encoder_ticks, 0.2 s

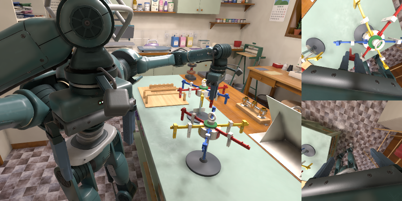R joints 147 70 -111 110 -60 115 -117, 331 -344 1291, -1 0 -100, -35 -94 0, 110. L joints 92 56 -73 97 -87 108 28, 464 300 1161, -1 1 -100, -24 -97 -1, 16. Torso joints 490. Base. Camera 503 -538 1511, -35 83 -44, 92 40 3
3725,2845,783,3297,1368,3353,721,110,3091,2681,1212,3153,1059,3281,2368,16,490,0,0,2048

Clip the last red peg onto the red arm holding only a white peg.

3725,2844,783,3295,1369,3353,720,110,3129,2554,1153,3032,1051,3244,2316,0,490,0,0,2048
